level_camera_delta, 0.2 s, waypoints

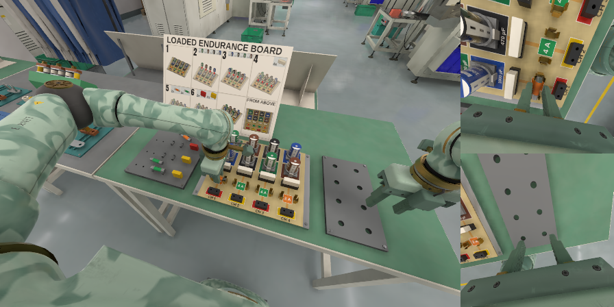R 373 392 170, 0 100 0, 95 0 -30, 49. L -39 464 298, 0 100 0, -30 0 -96, 21. Base. Head 17 50. Camera 495, 0 76 65, 100 0 0

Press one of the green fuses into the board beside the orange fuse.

R500500500 L493482501500500500500 B500500500
